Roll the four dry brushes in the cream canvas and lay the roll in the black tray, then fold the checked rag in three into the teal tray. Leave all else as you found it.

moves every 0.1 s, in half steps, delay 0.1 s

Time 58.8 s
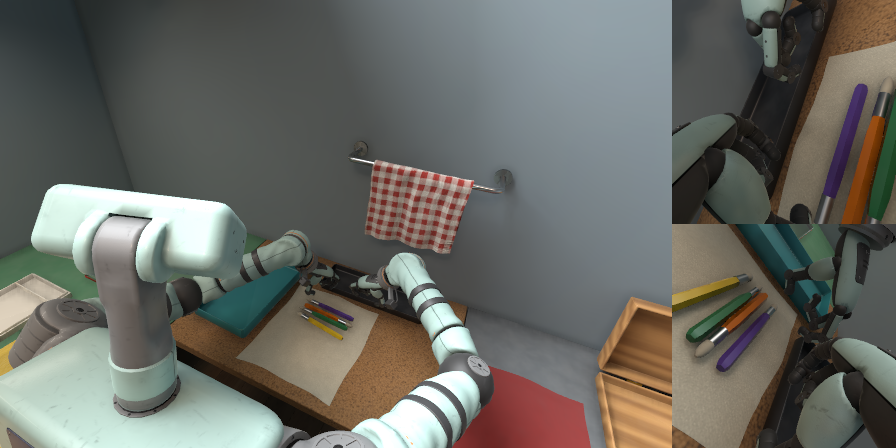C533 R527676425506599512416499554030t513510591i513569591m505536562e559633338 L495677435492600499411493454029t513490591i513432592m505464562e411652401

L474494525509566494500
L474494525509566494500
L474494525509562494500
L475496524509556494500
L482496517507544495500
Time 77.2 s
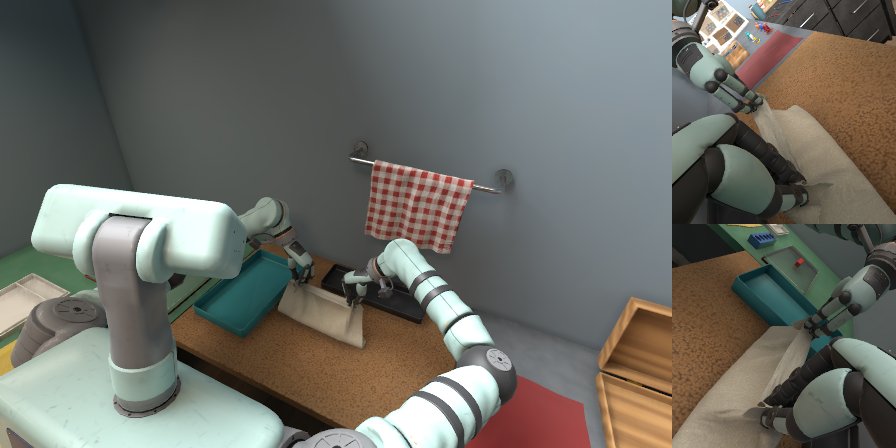C533 R516661410494600493412498548000t512531605i517541605m502538605e565623334 L482661427498600492410501544000t512471605i516460605m503459605e402639409

R518556532500502500500 L516554534
R515556526 L513554527500498502500
R512552521498502500500 L510552522
R507548516 L507548516
R506542509 L504542511
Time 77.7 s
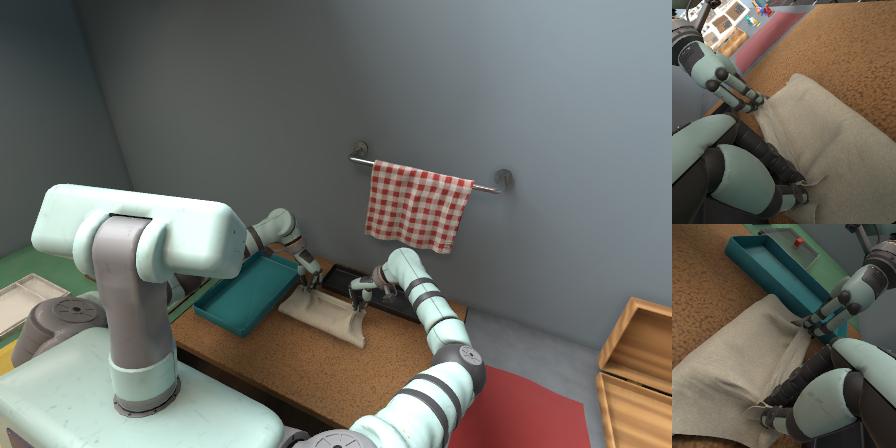C533 R521676419493599492413498549000t512531605i517541605m502538605e557630341 L487676436497600491410501543000t512471605i516460605m503459605e412641407

R505530505 L501530506500498500500
R502518502 L499518504
R500508500498500500500 L500506500500500502500
hold
R499496496
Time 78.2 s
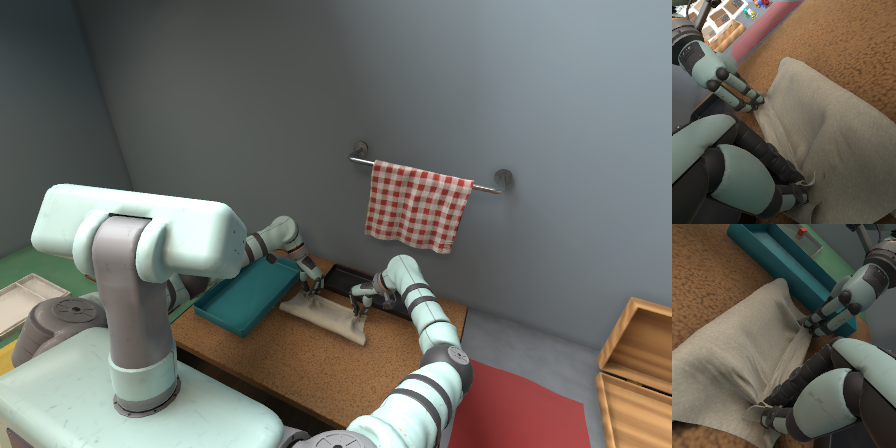C533 R522683421493599491413498549000t512531605i517541605m502538606e553634343 L488682438496599490410501543000t512471605i516460605m503459605e416642405

hold
hold
R500494498t502515495m502496497 L496494497t502484494i500511495m501504497
R500492498t501504498i501502500m500505500 L498492498t501495498i501499500m500494501
R498490498t501483501i501524503m499526503 L498490500t501515501i503477503m500480502
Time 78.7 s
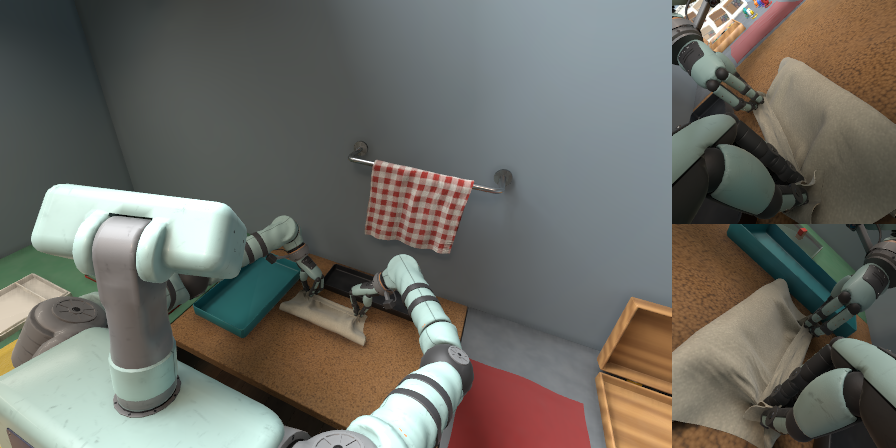C533 R522682421493599491413498549000t512531605i517541605m503539606e553634343 L488682438496599490410501543000t511470605i515459605m504459605e416642405

R498488498t501469500i501536501m500538501 L498488498t501530500i502464501m500465501
R498482498t501467500i500537500m501532500 L498482498t501532500m500471500
R498476498t500478499i500524498 L498474498i500477498
R498466498t500491499i500513497m501510498 L498466498m500490498
R498462498500502500500i500508497 L498464498500498500500t500503499i500495499
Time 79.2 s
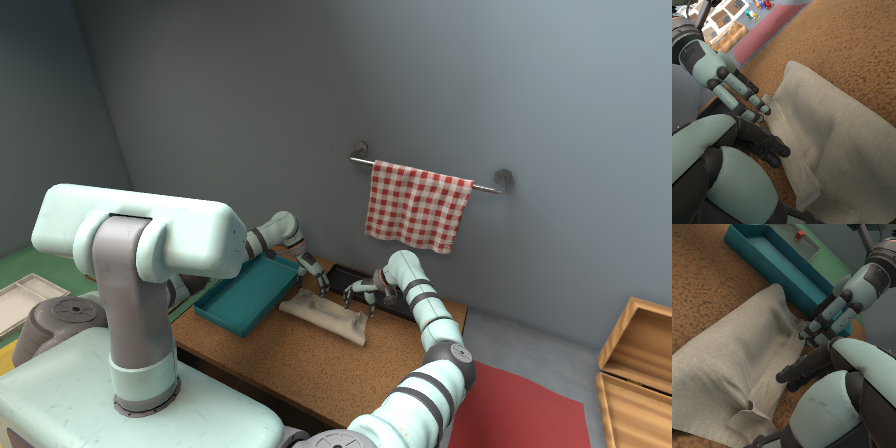C533 R522678421493599491413498549063t513499605i518575608m503576606e554632343 L488678438496599490410501543064t513500605i518422606m503425606e416641406

R497474495500510502500i500506498m500504499 L497474493498490498500
R493490493499520504500i500505498 L496488489496480497500
R490496488499536506500i500504498 L495496483494466499500m500499500
R485496483498548508500i500504498 L496498479492452498500
R482496480498556510500i500504498 L495498474491444496500
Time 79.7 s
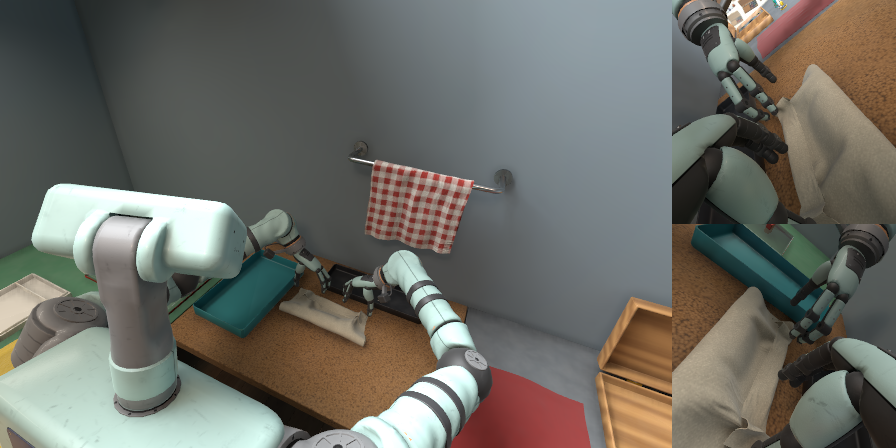C533 R520674419488599492425496567068t513498605i517578607m503581605e559631339 L487674436499599487403503523069t513502604i518419605m503420605e410643407

R482498480496558509500i500504498 L493498474491440496500e448540485
R482498478496560509500i500504498 L491498474489440496500e455536483
R482498480496560511500i500503498 L493498474489440496500
R482496480498560512500i501503498 L493498472489440496500
R482498478496562509500i501503498 L493498472489440496500
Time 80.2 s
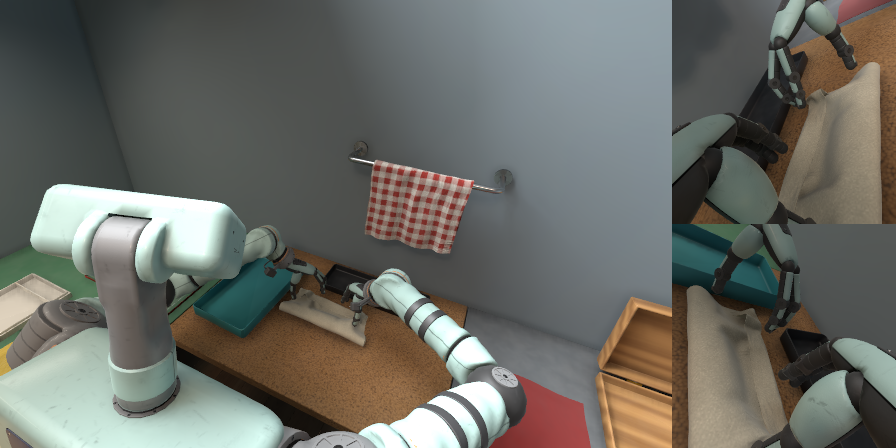C533 R515674414476597499473494596068t513498605i517578607m503581605e567628329 L486674429513597481406505465070t513502604i518419605m503419605e395652403

R480498480496562511500i501504498 L495498473489440496500
R479496482498560512500i500504498 L493498472488440498500e496526481
R481496482498558510500i500504498 L495496473490442498500
R483496482496554507500i500504498 L497498475493448496500
R487496485496542507500i500504498 L496498481493460496500
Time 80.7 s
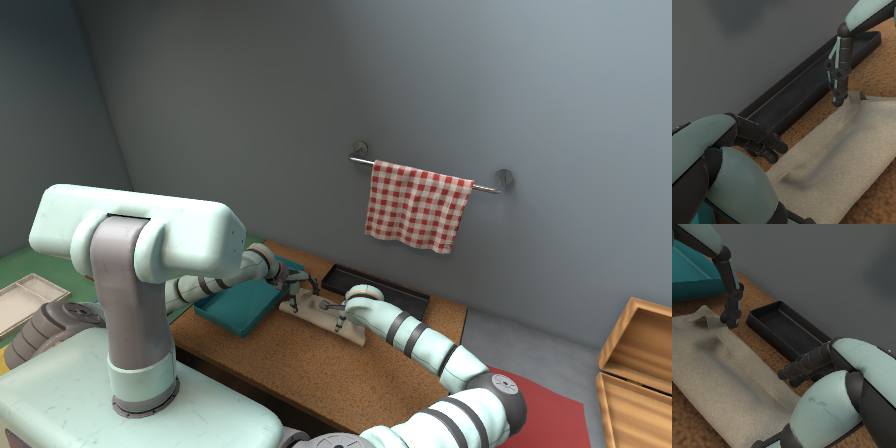C533 R509674409470595512530497595068t513498605i518578607m503581605e568631327 L485674422527595483440503420070t513502604i518419605m503419605e390658398

R492498490499528506500i500503498 L496498487494474499500
R495498495500514502500i500503498 L500498492498486500500
Ri500503498
Ri500504498
Ri500504498
R498500500t500502500i500507498m500497500 L498500500t500496500i500503500m500503500
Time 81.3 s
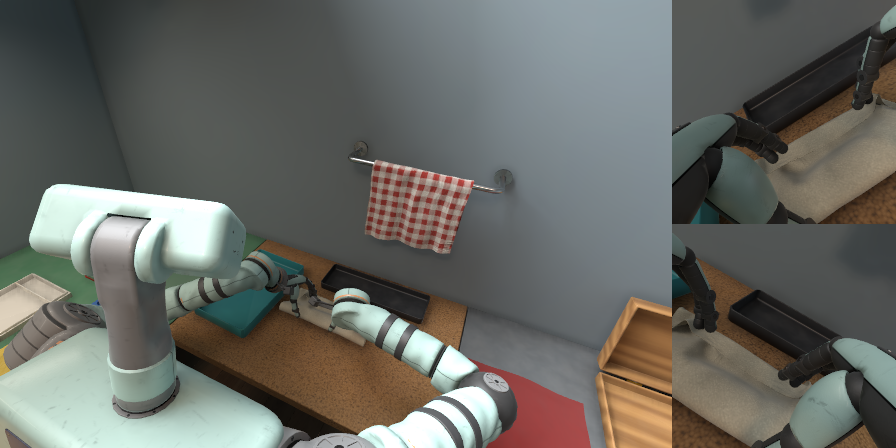C533 R508674408470594516546499589068t513498605i517578607m503581605e565633329 L485674420531594485455501411070t513502604i518419605m503419605e392661396

R498518502t500508500i500501498m500492500 L500518502498502502500t500490500i500508500m500508500
R499538504498498500500t500511500i500497498m500488500 L501536504t500486500i500512500m500512500
R500542502t500511500m500488500 L502542502t500487500i500512500m500512500
R500536500t500510500i501493499m500488500 L500536500t500488500i500511500m500512500
R498522498t500510500i501489500m500488500 L498522498t500489500i500512500m500512500
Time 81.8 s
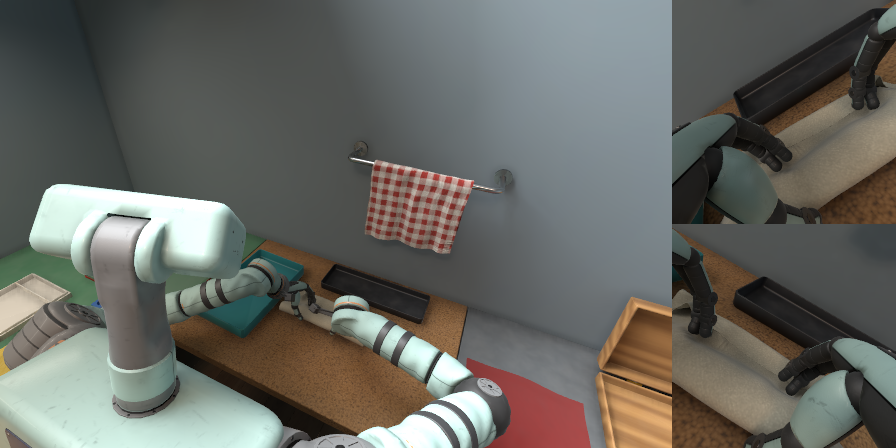C533 R508682409470594515546500589050t513509605i517575605m503568605e564637329 L486682421530594484454499411044t513488604i518432605m503432605e391663394

R498508498t500510500i500488500m500488500 L498508498t500490500i500512500m500512500
Rt500509500i500488500m500489500 Lt500491500m500511500
Rt500510500i500488500m500495500 Lt500498500i500506500m500505500
Rt500500499i500495500m500499500 Li500505500
Rt500510498i500495499m500494499 Lt501492498i500507498m500503499
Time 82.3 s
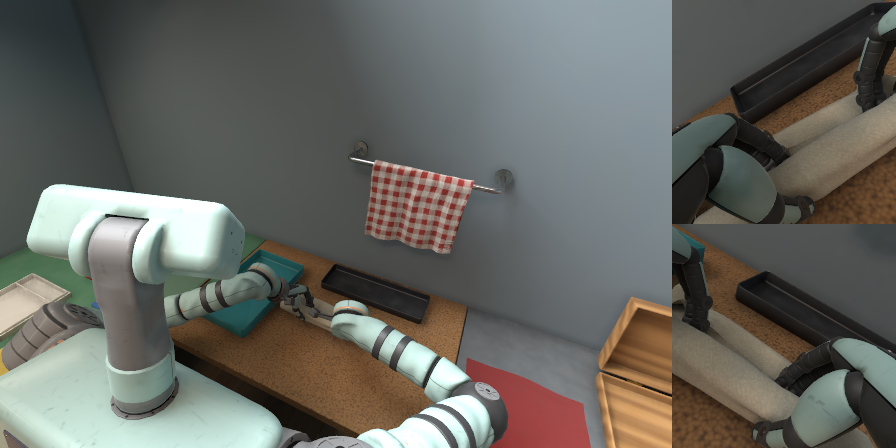C533 R508684409470594515545500589026t513519605i518558606m504557606e563639328 L485684421530594484454500411024t513480605i518444606m504443606e391664393

Rt501518494i499491497m500490497 Lt501483495i500511496m500506498
Rt502523493i499488496m500489497 Lt502478493i499515494m500507497
Li499515495m500507498
Rt502520494i500491497
Lt500486496i500510497m500504499
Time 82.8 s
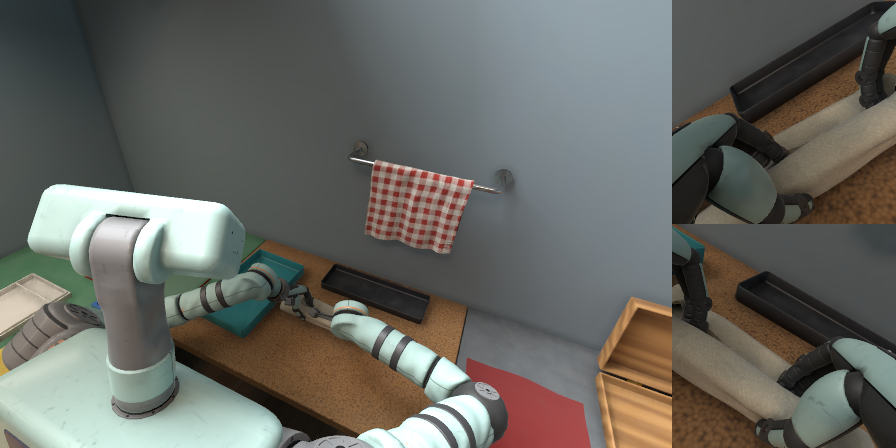C533 R508684409470594516545500589020t512522604i517555604m504555605e563639328 L485684421530594484454500411020t514478604i517445605m504445604e391665393

Lt500492498i500507498m500502500
Rt502521494m500490497 Lt499495499i500506499m500501500
hold
hold
Ri500491498
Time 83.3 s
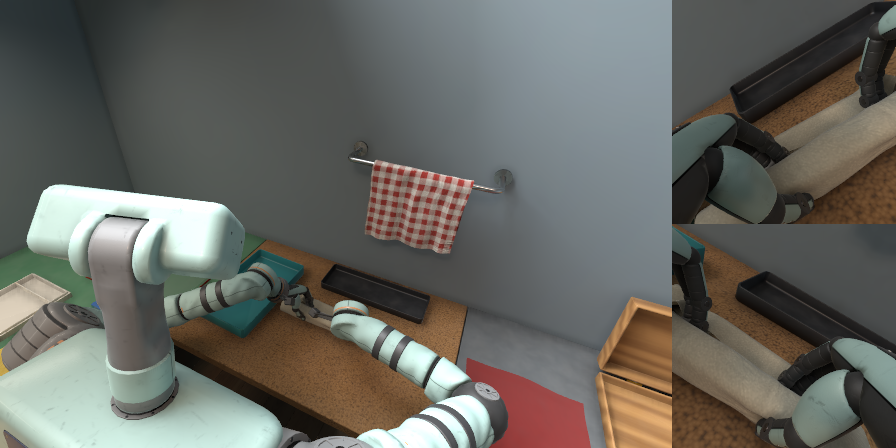C533 R508684409470594516545500589019t512522604i518554604m503555606e564639328 L485684421530594484454500411020t514478604i518445606m503446605e391665393

hold
Rt503521493
R500494498m500489497 L498492498
R498482498i499490497 L498482498
R498466498e507476507 L500466498
R498452498 L498450498
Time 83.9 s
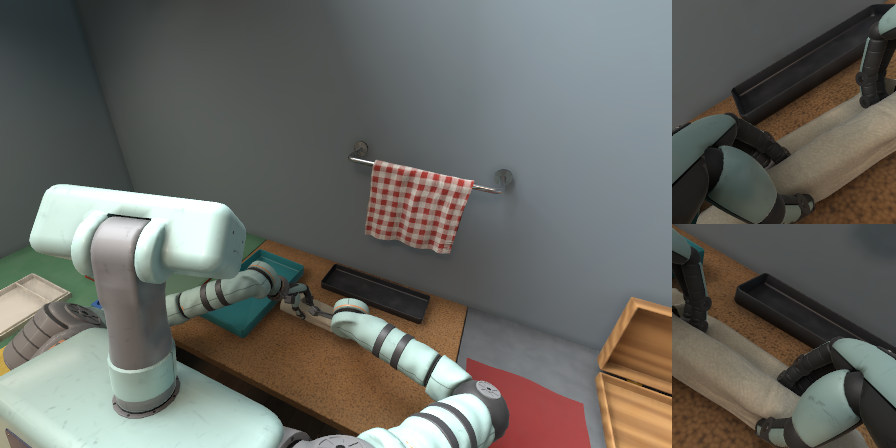C533 R508682409470594515546500589019t512522604i518554605m503554606e564638329 L485682421530594484454499411020t514478604i518445606m503446605e391664393

R498444498 L498444498t500493499
R500444498t502520494i500491497 L498446498
R500466498 L498468498
R500488500t502519494i500492497
Ri499492498 L500496500
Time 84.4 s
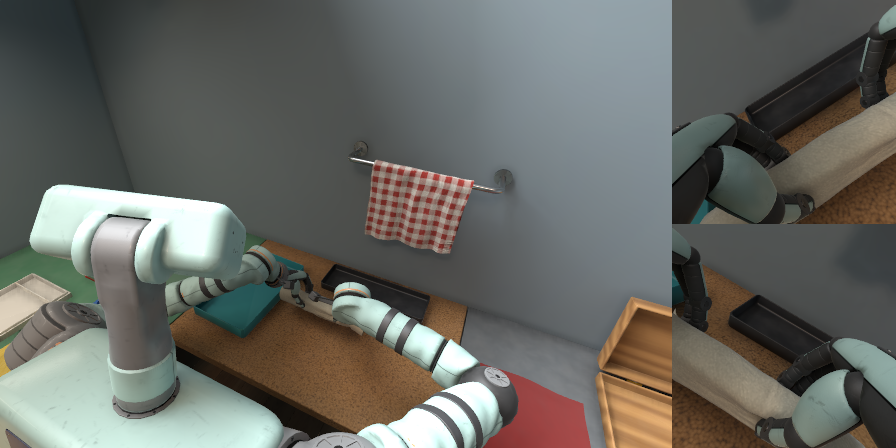C533 R508671409470594515545500589019t512522604i518554605m503554606e566631330 L485671420530594484454499411020t514478605i518445606m503446605e393659398

Rt502518495
L498496498
Ri500493498
Rt502518495m501491497
Rt502517495
R500496498t502516496i500494498 L500496498
R512488500502500500500 L512488500504500499500
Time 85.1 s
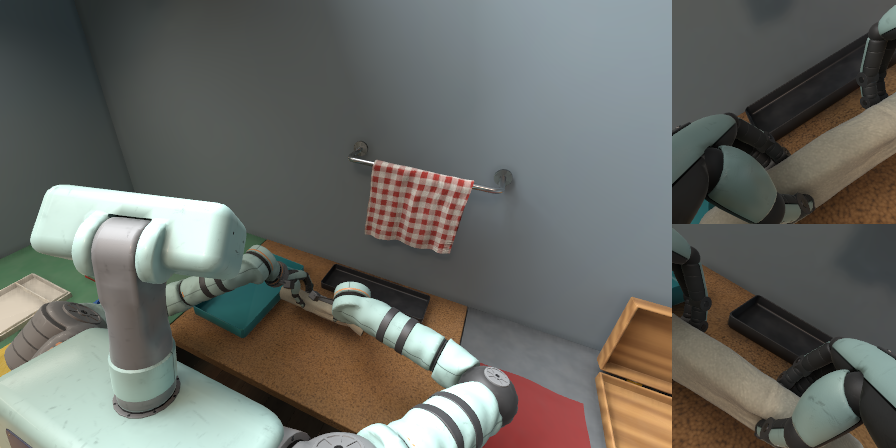C533 R508671409470594515545500589019t512522605i518553605m503554606e566631330 L485671421530594484454499411020t514478605i518445606m503446605e393659398

R528478504507500497500t502515496i500495498 L528478504507498497500
R551464508513498495500 L551464508511498494500
R573450515518498493500 L571450510518498491500
R584444517520498492500 L583442513520496490500
R588442520520498490500t502517495i499493498 L586440517523496488500
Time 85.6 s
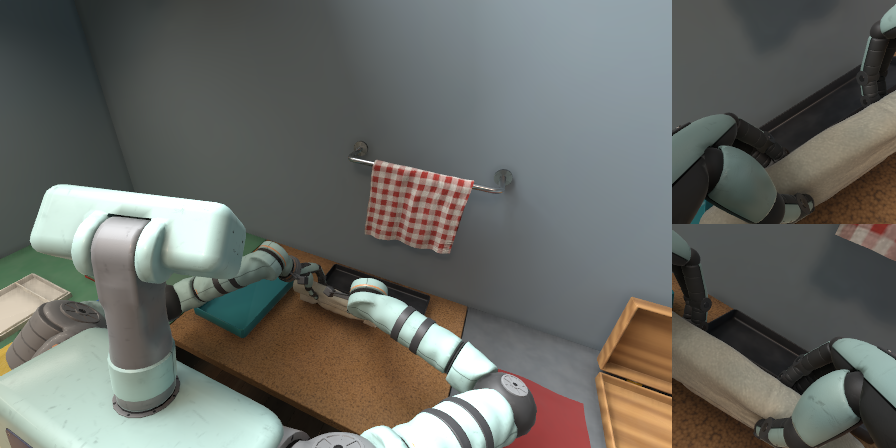C533 R519664412473593523544491589019t512522605i518554605m504554606e570627324 L496664423534594492455509411020t513478604i518446606m503446605e403656400

R581450533518498491500 L582448531520498490500t500492498
R570462547514498493500t502518495e505482497 L570462547514498493500
R555484560509500496500 L553484560509498494500
R540508565 L538508565m500502500
R524534554 L524534554
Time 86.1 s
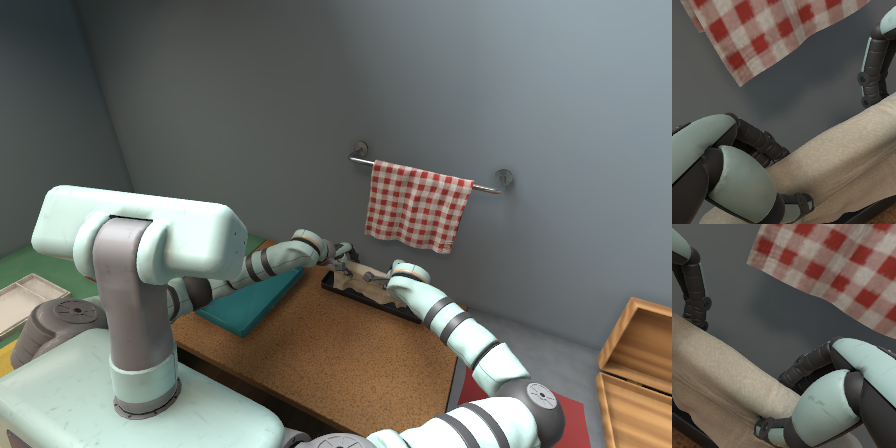C533 R541653423479591536541475588019t512522605i517554605m504554607e573622320 L518653434541591507459525412019t513478604i518446606m503446605e421647402

R515554536 L513554537
R509566524 L507564524i500507498e505508493
R507568518 L506568520
R505562517 L506564520m500502499
R506554520 L506558520
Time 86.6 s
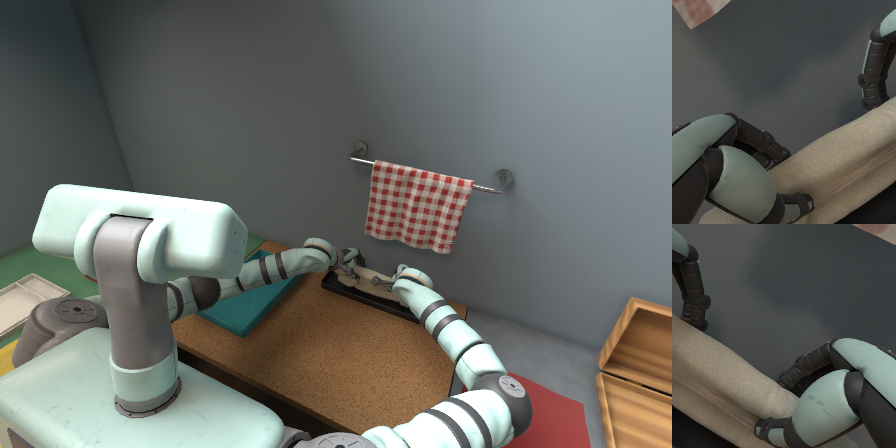C533 R546669434479591536541475587019t512522605i517553605m504554607e568630326 L523668445541591507459526413019t513478604i518446606m503446605e424647400

R506546520 L506548520
R507536518 L504536519
R504524513t502517495i500494498 L504524513
R502514509 L500516508
hold
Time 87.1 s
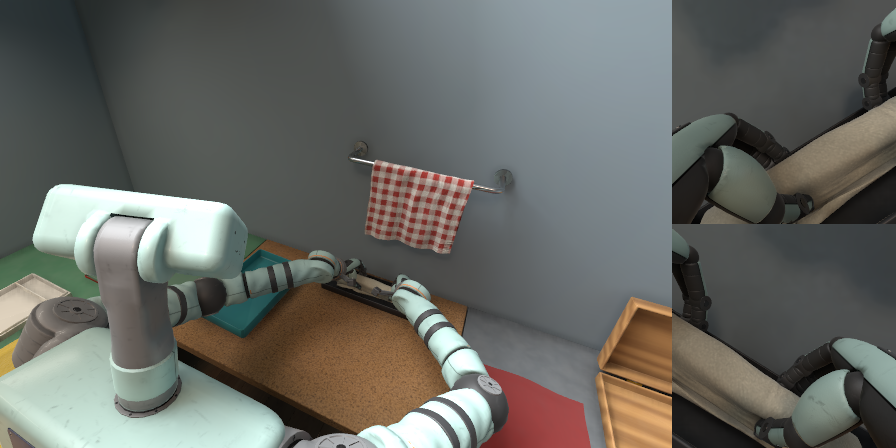C533 R548681439479591536542475587019t512522605i517553605m504554607e563637331 L526681451541591507459526413019t513478604i518446606m503446605e429648398

R498498500
hold
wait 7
Ri500493498
R498494498t501514496i500496499m500494497 L498496500t500495499i499504499m500499500
R498492498t501502499i500506501m500504499 L498494500t499504500i500494500m500492501
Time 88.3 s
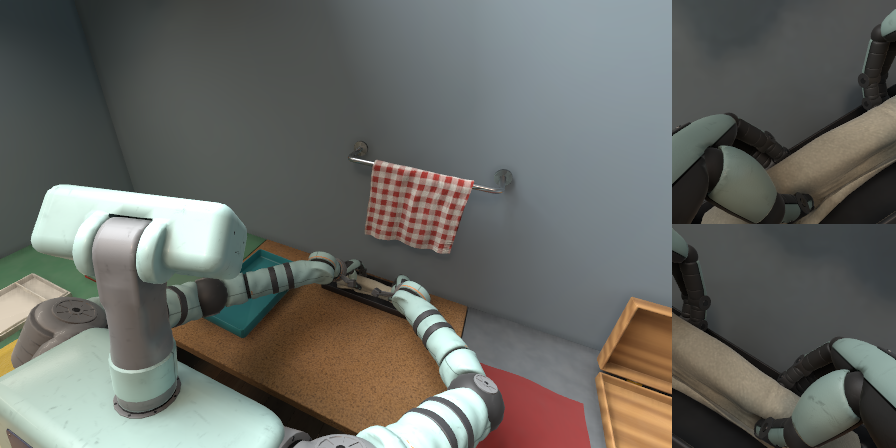C533 R549682440479591537542474587019t513522605i518553605m504554607e562637331 L526682451541591507459526413019t513477604i518446606m503446605e429648397

R498492500t500489500i500515501m500514499 Lt499513501i500485500m500485501
Rt500485500i500517500 L496494497t499515500i500484499m500484500
R496494497t500484500i500514500m500514499 Lt500513500
R496494497t500491500i500506500 L496494497
Rt500497500i500502500m500504500 L498494498t500503500i500498500
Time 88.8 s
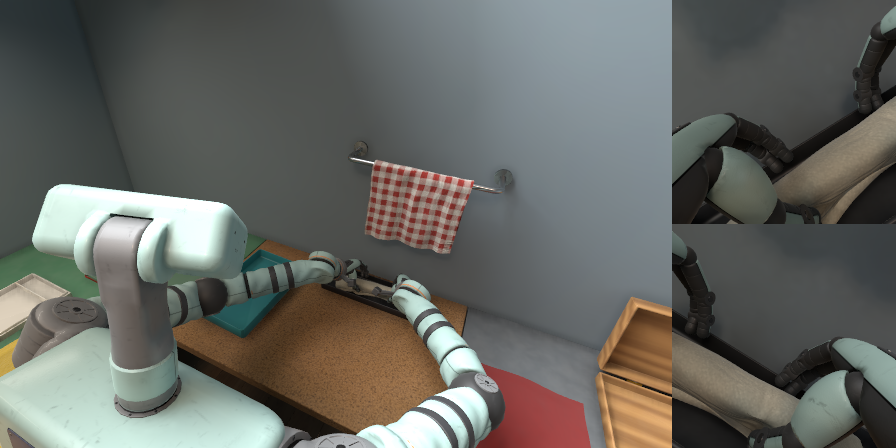C533 R549681440479591537542474587046t513510605i518570605m504568606e563637331 L526681451541591507459526413047t513490605i518430605m503430605e429647398

R496494497m500501500 L498494498
R496492497 L498492498
R498492500 L496490497
R498488500 L496488497
R496484497 L496484497
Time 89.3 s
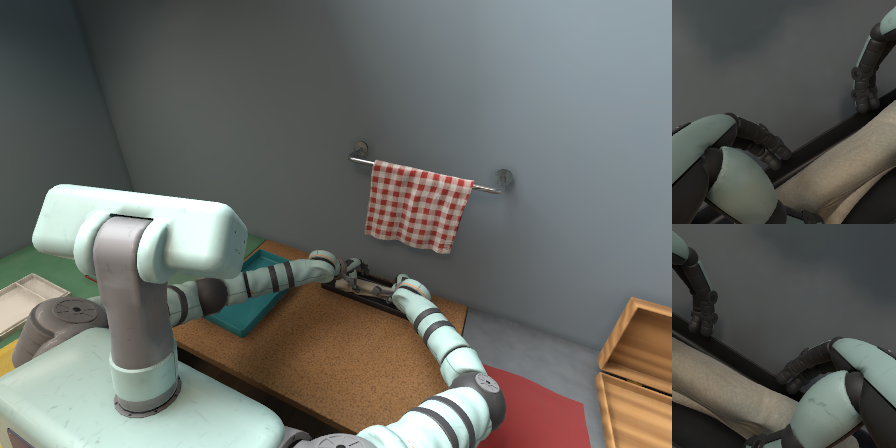C533 R549681440479591537542474587052t513507605i518572605m504572605e563636331 L526680451541591507459526413053t513493605i518428605m503428605e429647398

R495478493 L495478495
R494472489e509482498 L492474488
R488460477500498498500 L488464477
R481448463502498498500 L484452466502500500500e480502510
R472442447505500497500 L477446453504500499500e470508508
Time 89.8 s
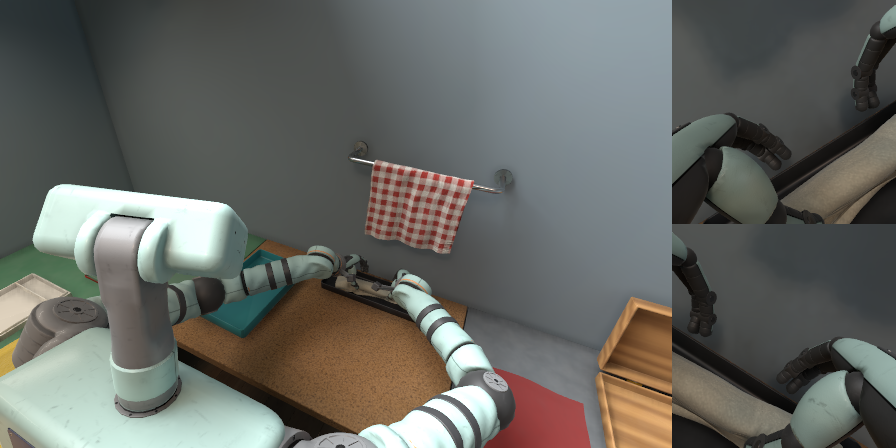C533 R548674438480591537541474587052t513507605i518572605m504572605e566633329 L525674449541591508459526413052t513493605i518428605m503428605e427648399

R468442434507500495500 L471446441507500495500
R478440428509498498500 L464444436507500493500
R493442425509498498500 L460440437506502491500
R521442427510498500500 L457430451502508482500
R551440431510498502500 L454420466499512473500e443506511
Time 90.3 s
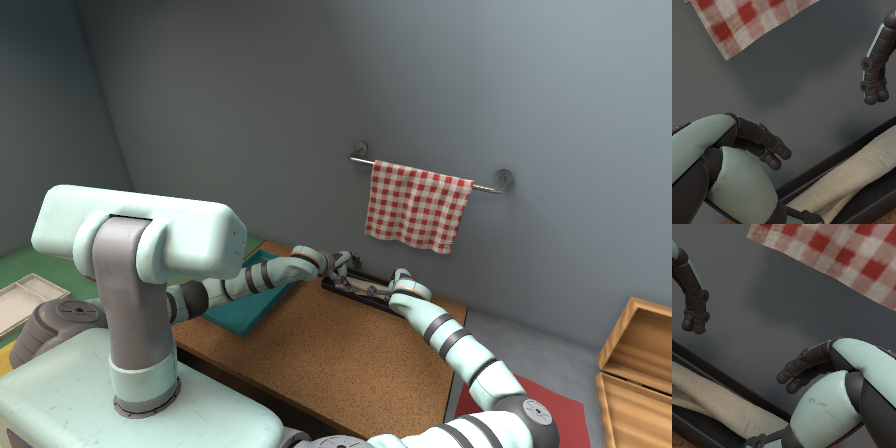C533 R543658421482588543540466585052t513507605i518572605m504572605e574628315 L516659434546588513460533415052t513493605i518428605m503428605e416653399

R570438437507498504500 L451414480496514469500e440496514
R580438439507496504500 L453416489493514466500e443494511
R582438439509496504500 L462432494493512472500
R577442442507498504500 L474454497498508481500
R560454455505498503500 L488476498
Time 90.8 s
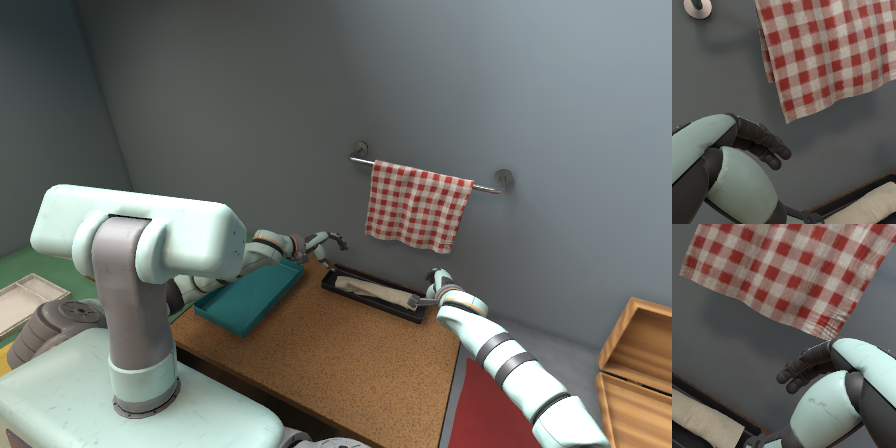C533 R562642403479584551539460583052t513507605i518572605m504572605e581611289 L506638428569573504461541418052t513493605i518428605m503428605e401653402

R541468469504498503500 L496492499498500498500
R521482486
R503492496
R496496499
hold
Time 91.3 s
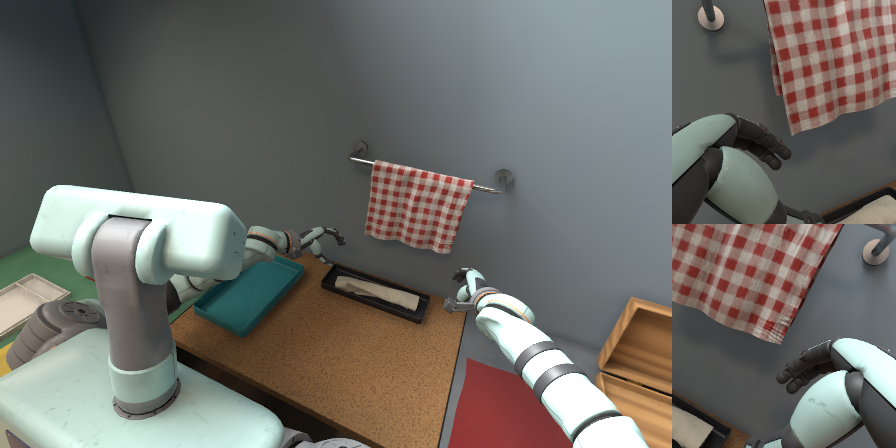C533 R572635396476582553539458582052t513507605i518572605m504572605e579602280 L504635428572570502461542418052t513493605i518428605m503428605e400653402

hold
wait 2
R494498499
hold
R496496499
hold
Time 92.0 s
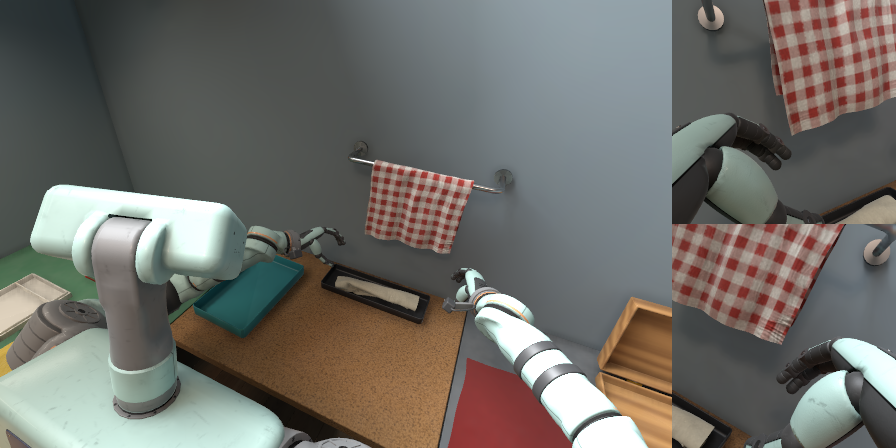C533 R571635396476582553539458582052t513507605i518572605m504572605e579602280 L504635428572570502461542418052t513493605i518428605m503428605e400653402

hold
R504494513502500500500t500505500i500495500m500495500 L504498513t500495500i500505500m500505500
R512492531504498503500 L514498529
R524490554505498507500i500495500m500495500 L526498552500502498500i500505500m500505500
R534488572505496507500t500504500i500495500m500495500 L537498569t500496500i500505500m500505500
R533484580505496507500t500504500i500495500m500495500 L543494572t500496500i500505500m500505500
